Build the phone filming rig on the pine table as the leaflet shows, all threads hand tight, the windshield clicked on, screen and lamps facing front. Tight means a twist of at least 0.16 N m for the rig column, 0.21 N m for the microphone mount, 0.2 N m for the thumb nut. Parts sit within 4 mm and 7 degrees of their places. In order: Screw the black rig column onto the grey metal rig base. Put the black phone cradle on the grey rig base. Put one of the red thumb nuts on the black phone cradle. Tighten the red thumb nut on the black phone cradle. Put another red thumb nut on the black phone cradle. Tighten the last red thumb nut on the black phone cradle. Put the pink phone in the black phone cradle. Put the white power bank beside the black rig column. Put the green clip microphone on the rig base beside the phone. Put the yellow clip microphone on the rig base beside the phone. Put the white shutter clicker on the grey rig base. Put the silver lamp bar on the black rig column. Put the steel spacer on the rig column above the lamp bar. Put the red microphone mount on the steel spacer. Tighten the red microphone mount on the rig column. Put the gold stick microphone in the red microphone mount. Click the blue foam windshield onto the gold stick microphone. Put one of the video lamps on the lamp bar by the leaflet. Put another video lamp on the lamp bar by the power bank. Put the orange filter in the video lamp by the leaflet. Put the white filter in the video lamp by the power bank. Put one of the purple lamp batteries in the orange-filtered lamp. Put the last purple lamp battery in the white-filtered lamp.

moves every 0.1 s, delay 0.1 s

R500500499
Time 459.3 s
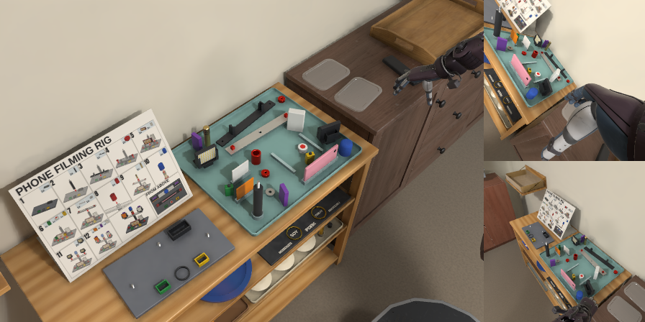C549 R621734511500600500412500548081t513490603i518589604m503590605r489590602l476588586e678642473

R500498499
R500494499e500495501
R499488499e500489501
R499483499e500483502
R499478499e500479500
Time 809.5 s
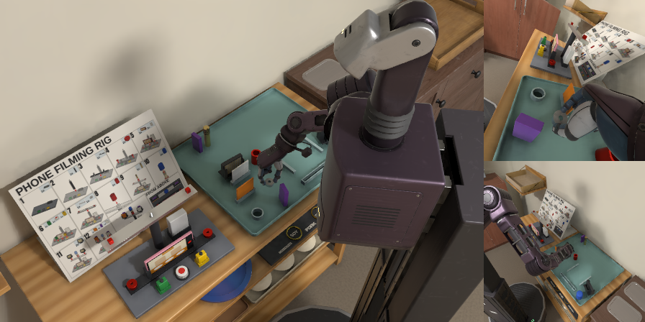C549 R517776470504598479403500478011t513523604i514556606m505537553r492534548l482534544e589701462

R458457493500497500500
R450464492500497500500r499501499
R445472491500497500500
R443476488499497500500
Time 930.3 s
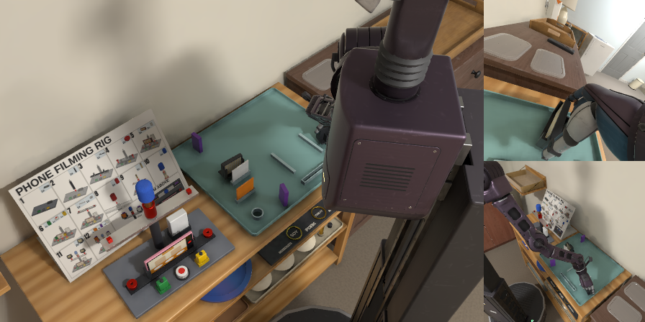C549 R569779526490597524591500541059t513491603i512588604m506537562r491534555l482533550e563694454

Rt500509501i500495501
Ri500493501
Rt500499500
Rt500507501i500492502
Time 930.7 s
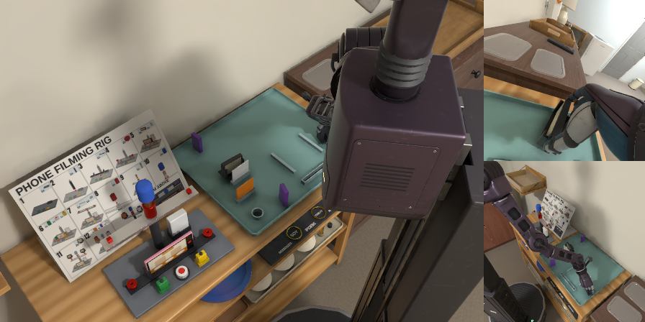C549 R569779526490597524591500541050t513497604i513583605m506537562r491534555l482533550e563694454

Rt500516502i500487502m500500498r500500498l500500498
Rt501522501i501482502m500500497l501500498
R499496499r500500498
R499493499i501481501m500500497r500500498l501501498
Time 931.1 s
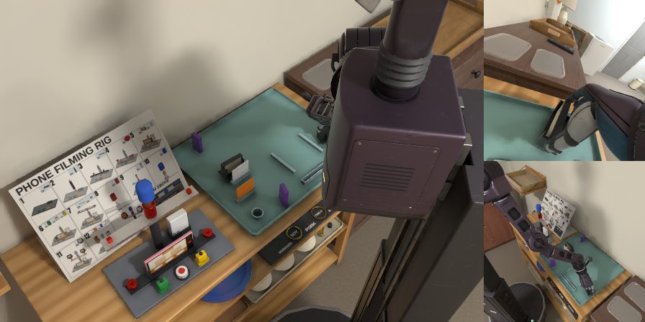C549 R569779526490597524591500541048t513498605i513581606m506537560r491534553l482533548e563694454

R499488499r500500498
R500483498m500500497r500500498l500500498
R500475499
R500471499i500483501m500500497r500500498l500500498
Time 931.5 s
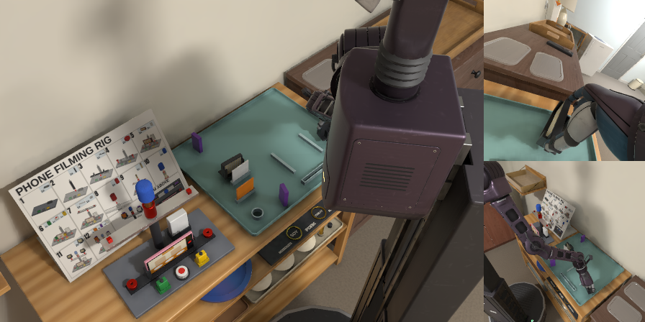C549 R569774526490597524591500541047t513498605i513580606m506537557r491534551l482534546e567695450

R499479499
R499491499
Rm500501498r500501498l500501498
hold
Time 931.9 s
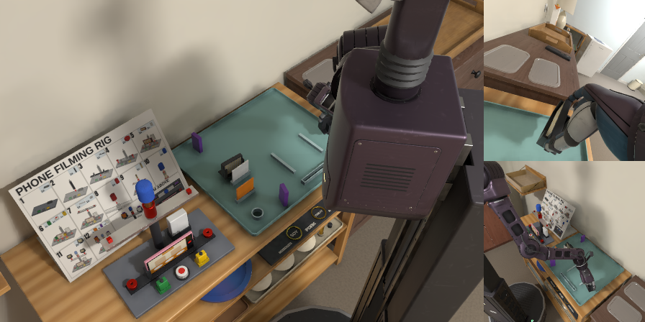C549 R569767526490597524591500541047t513498605i512580605m506537554r491534549l482534544e572695447

hold
B503503500
Rr500501499 B512511502
B524522503
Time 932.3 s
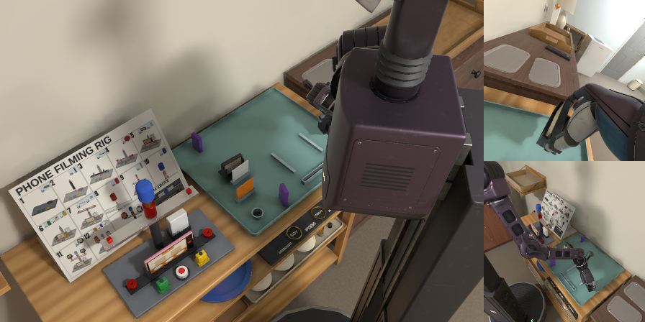C549 R569767525489597524591500541048t513498605i512580605m506538553r491535548l482535543e572695447

B534530505
B537533505
B534530505
B525523503
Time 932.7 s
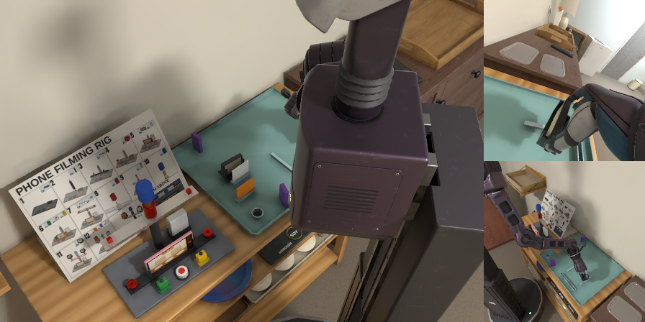C549 R550767514490597524591499542048t513498605i512580605m506538553r492536547l482535543e557696437

B513512502
hold
hold
hold
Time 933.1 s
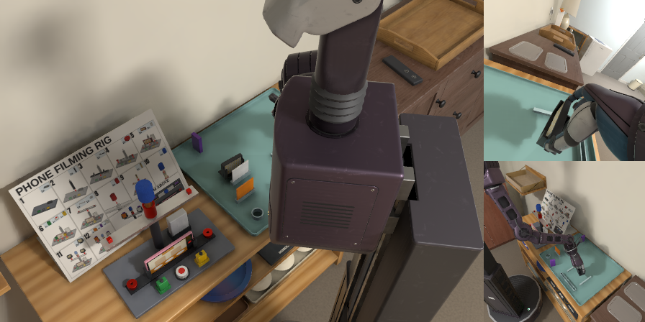C549 R544767511489597524591499543048t513498605i512580605m506538553r492536547l482535543e548695433

hold
hold
Rt499520501i501482502
hold
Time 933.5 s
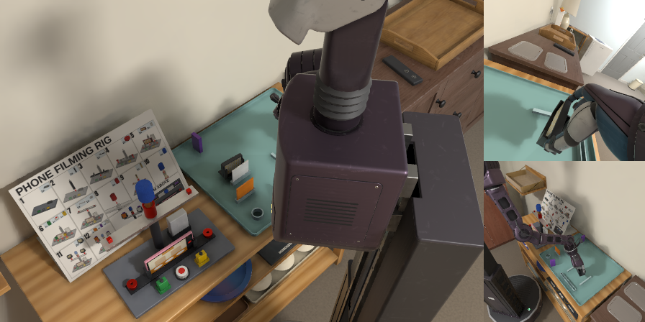C549 R544767511489597524591500543048t513498605i512580605m506538553r492536547l482535543e549695432

hold
hold
hold
R492485497500492500500t502520501i501482501
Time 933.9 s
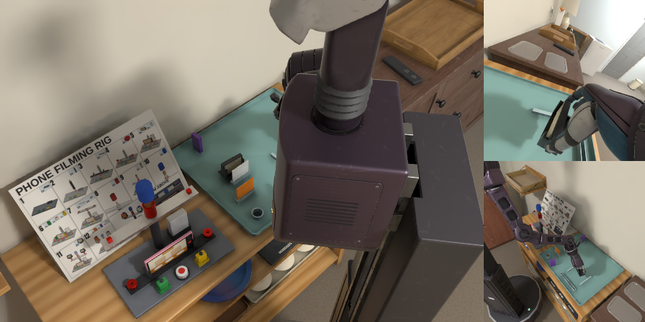C549 R545767511489597523591500543048t511498605i512580606m506538553r492536547l482535543e549695433

R484471495500485500500
R474465492500480500500
R468470490500479500500
R462474489500478500500
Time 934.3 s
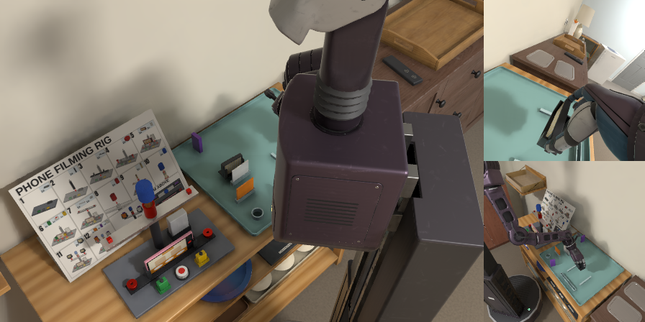C549 R538757509485597521580500560048t512498605i513580606m506538553r492536547l482535543e555695428

R460478489500478500500e512496498
R459480488500478500500e510495502
R458481489500479500500e507495505
R458482488500479501500e504495507
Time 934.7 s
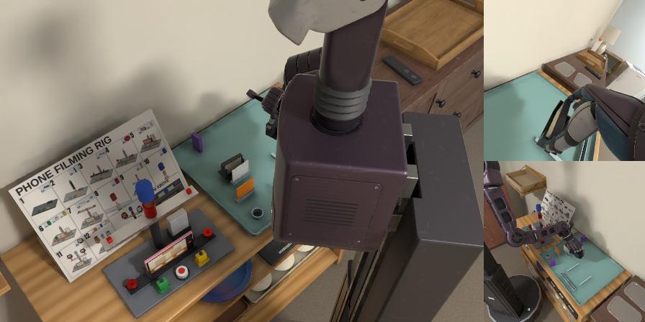C549 R522748505480597516559499580048t512498605i513580606m506538553r492536547l482535543e560694427

R457483489501478501500
R458484488500478500500
R457484488500479500500
R457484488500479500500t502520501i500483501
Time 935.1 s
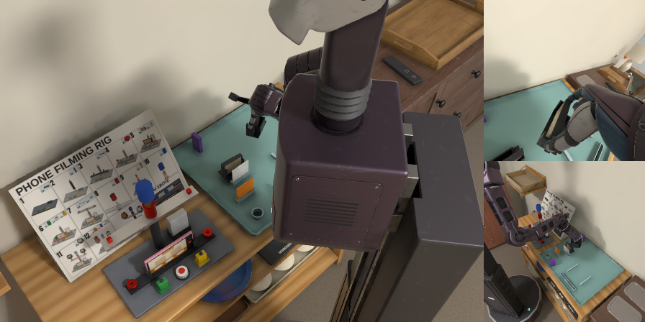C549 R506742500476597509534499594048t512498605i513580606m506538553r492536547l482535543e561692430

R457485488500479500500e496493519
R458485488500478500500
R458485487500478501500
R458484484500479501500
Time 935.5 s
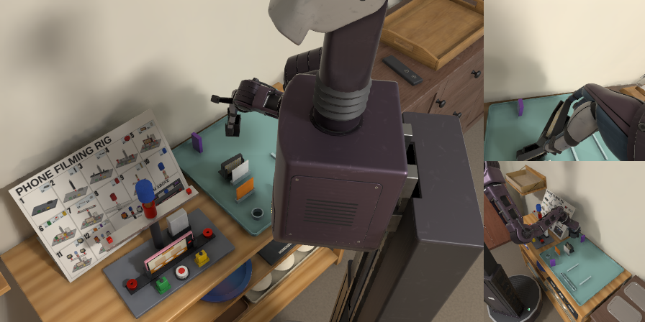C549 R489736495475597502505499600048t513498605i512580606m506538553r492536547l482535543e559690436

R459483482500479500500
R461483480500479500500
R462483479500479500500
R463483477500478500500e488489521
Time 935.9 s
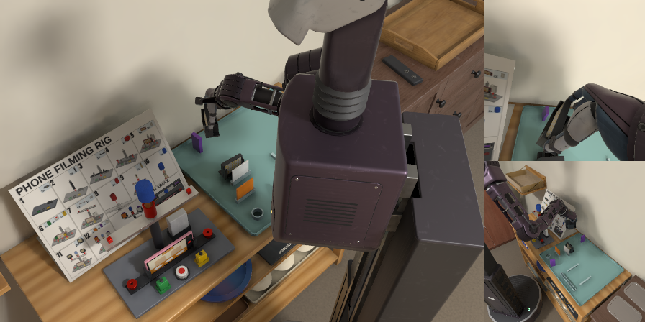C549 R473730488475597495476499597048t513498605i512580606m506538553r492536547l482535543e555688443

R463483475500478500500e486488522
R466484473499479500500
R466483471499479501500
R468483469500478501500
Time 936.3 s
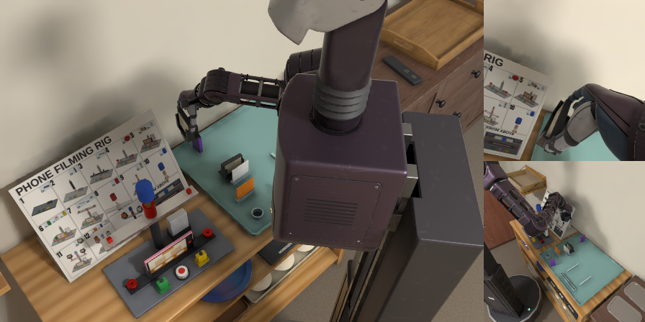C549 R459724478478597488449499586048t513498605i512580606m506538553r492536547l482535543e549684451

R471483467500479500500
R472483465500479500500
R474484464500479500500
R475484463500478500500
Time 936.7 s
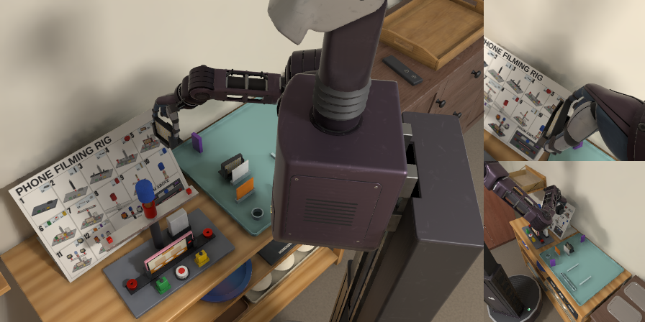C549 R448718465482597483427499568048t513498605i512580606m506538553r492536547l482535543e542681456

R477484462499478500500
R478484460499478500500
R479484460500479501500
R480484460500479501500
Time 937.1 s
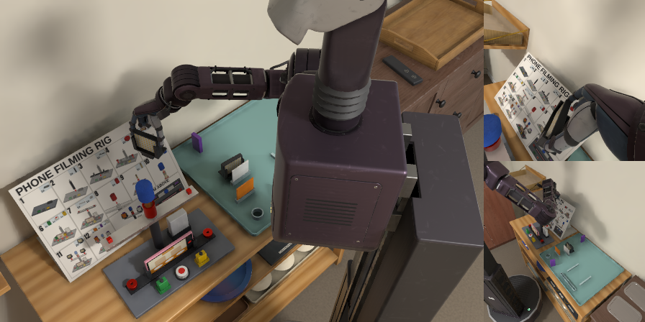C549 R439712450489597478410499543048t513498605i512580606m506538553r492536547l482535543e533679459

R480485459499479500500
R480486459499478500500
R479488459500478500500
R479491458500478500500
